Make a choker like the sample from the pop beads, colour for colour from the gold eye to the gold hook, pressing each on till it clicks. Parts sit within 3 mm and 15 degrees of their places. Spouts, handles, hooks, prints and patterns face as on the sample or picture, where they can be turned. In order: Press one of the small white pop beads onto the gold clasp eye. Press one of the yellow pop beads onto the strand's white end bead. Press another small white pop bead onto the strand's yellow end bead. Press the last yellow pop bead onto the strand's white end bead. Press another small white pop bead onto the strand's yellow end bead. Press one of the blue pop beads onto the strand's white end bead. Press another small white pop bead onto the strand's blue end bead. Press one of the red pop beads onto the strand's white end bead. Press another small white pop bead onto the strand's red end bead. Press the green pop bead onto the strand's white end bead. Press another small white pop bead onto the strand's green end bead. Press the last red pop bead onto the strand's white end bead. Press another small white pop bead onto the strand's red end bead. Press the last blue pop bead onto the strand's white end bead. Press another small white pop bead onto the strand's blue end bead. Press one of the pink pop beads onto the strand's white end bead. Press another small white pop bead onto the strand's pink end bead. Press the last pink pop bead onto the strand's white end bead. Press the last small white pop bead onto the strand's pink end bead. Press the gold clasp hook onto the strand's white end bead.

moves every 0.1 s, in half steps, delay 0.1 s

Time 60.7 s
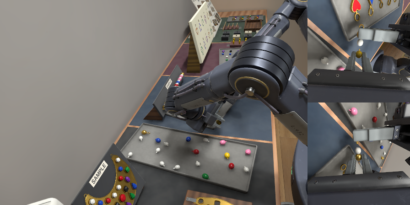C532 R531640432438571466438429466015e627564490 L539640421562571534562429534015e541553348

hold
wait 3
L500498502
L498498506
L498498506
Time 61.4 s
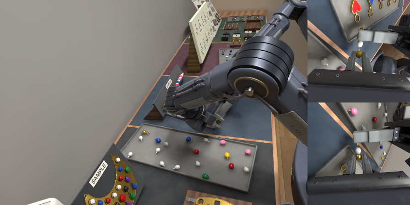C532 R531640432438571466438429466015e627564490 L539640421562571534562430534015e541553349

L498500506
L495500508
L495498510
R504500494 L495498510
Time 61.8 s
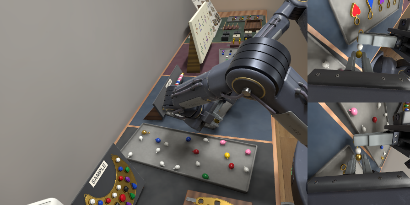C532 R531640432438571466438429466015e627564490 L538640423562571534562429534015e540554350

R507500488 L497498510
R507500482 L495498514
R510500477 L493496518
R512500471 L490496521
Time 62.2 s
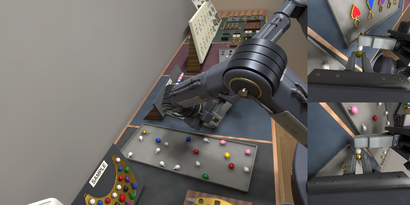C532 R531640433437571468438429466015e627562488 L538640424563571532562429534015e539555351

R515500465 L490494525
L488494525
R513500463
hold
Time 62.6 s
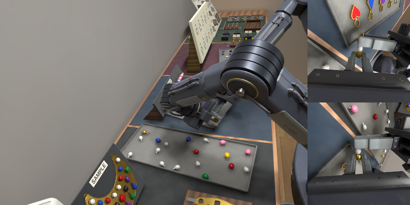C532 R531640433436571470437430466015e627559485 L538640424564571530562429534015e539556353

hold
R510498471 L493494514
R508498478 L498494506
R503498486 L500496500
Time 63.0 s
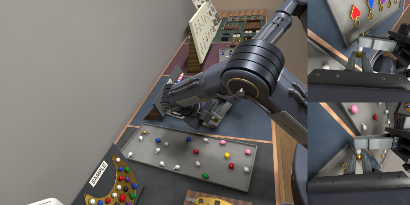C532 R531640433437571469438430466015e627560486 L538640424564571531562429534015e539556353

R502500494 L500498496
R500500498 L502498496
hold
hold
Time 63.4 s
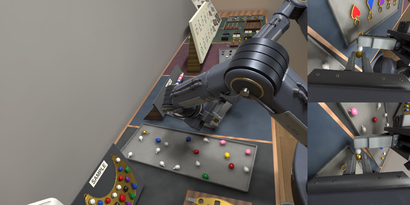C532 R531640432438571466438429466015e627564489 L538640424562571534562430534015e540555351

L502498496
hold
hold
L502498498500500500510
L502498498500500500507
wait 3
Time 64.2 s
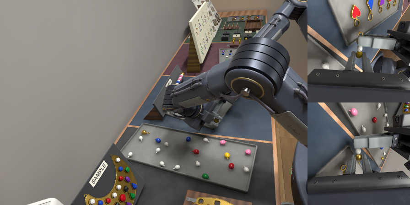C532 R531640432438571466438429466015e627564490 L538640424562571534562430534023e540554350

hold
R502498498 L500498496
hold
L499492490
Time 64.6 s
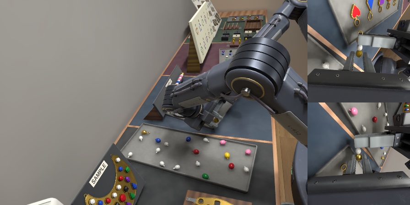C532 R531640432438571466438429466015e627564490 L538640423562571534562430534022e540554350

L495488482
L484486475498500504500
L470490474491498509500
L447496478483496519500
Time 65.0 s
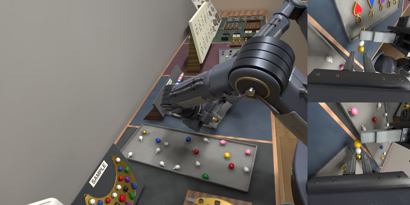C532 R531640432438571466438429466015e627564490 L536638420561572533563431535022e541553348

L423502481476496530500
L405508481469494538500
L399510481469492540500
L397512481469492542500
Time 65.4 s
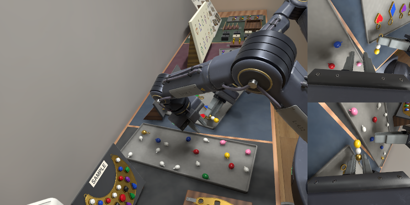C532 R531640432438571466438429466015e627564490 L519638415543588520574453549022e543552351

L395512481469492544500
L403512483471492542500
L413512484475492536500
L433510487482494529500
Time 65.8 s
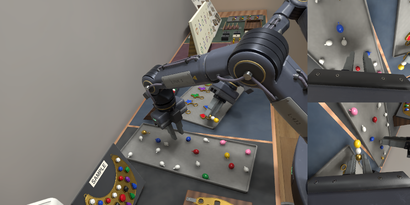C532 R531640432438571466438429466015e627564489 L499641411515599502579487559022e544553360

L461506491489496517500
L482502495493498510500
L494500498498500504500
hold
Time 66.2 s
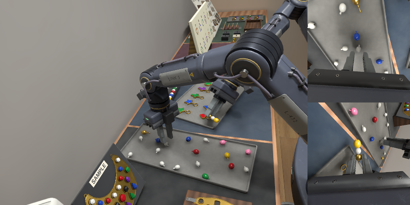C532 R531640432438571466438429466015e627564490 L491642410504600494578500562022e543555365

hold
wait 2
L502506498
L502516498
L502528498500502500500
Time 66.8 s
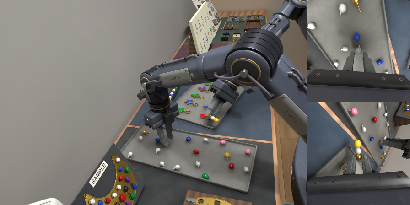C532 R531640432438571466438429466015e627564490 L491643410504600495579500562022e543555365

L500532498
L502524500
L502514498
hold
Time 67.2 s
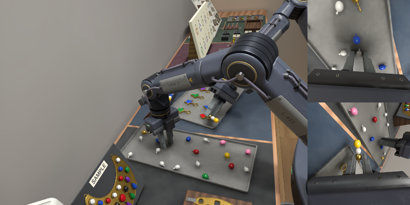C532 R531640432438571466438429466015e627564490 L491649410504600494579500561022e542557366

hold
L502498500
L502498500500500500478
hold
hold
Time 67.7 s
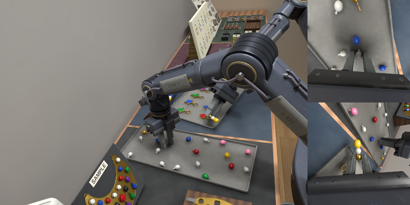C532 R531640432438571466438429466015e627564490 L491649410504600494579500561022e542557366

hold
hold
hold
hold
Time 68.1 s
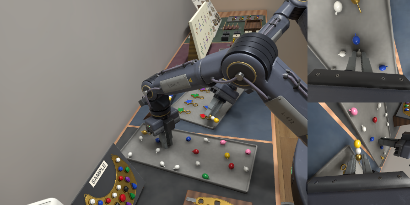C532 R531640432438571466438429466015e627564490 L491649410504600494579500561013e542557366

hold
hold
hold
hold
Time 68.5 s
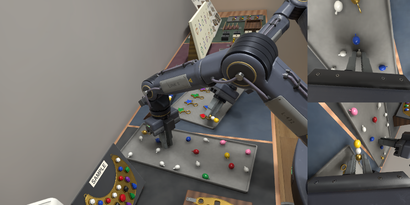C532 R531640432438571466438429466015e627564490 L491649410504600494579500561012e542557366

hold
hold
L500490498
L502480498
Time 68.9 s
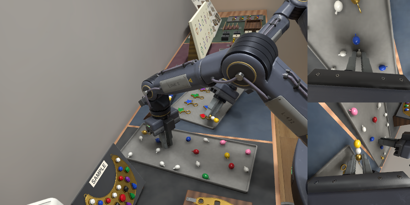C532 R531640432438571466438429466015e627564490 L491649410504600494579500561012e542557366

L504468498502500500500
L512462501502500496500
L530468500507502488500
L554478500513504481500
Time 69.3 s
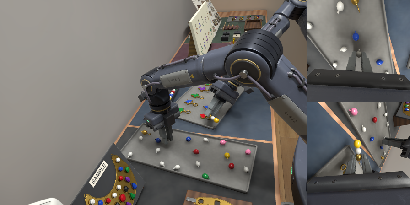C532 R531640432438571466438429466015e627564490 L492643410506600496579498561012e543555364

L582488500520506473500
L598492501522506466500
L608496502525506462500
L610496500527508462500
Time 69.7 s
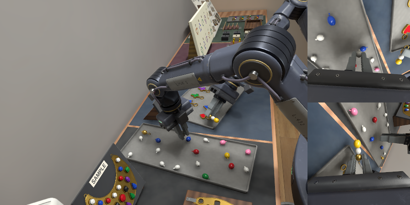C532 R531640432438571466438429466015e627564490 L509641410525596509579474556012e545551356

L614494500529508462500e505490458
L610494502529506462500
L602494503529506464500
L592496505526504468500
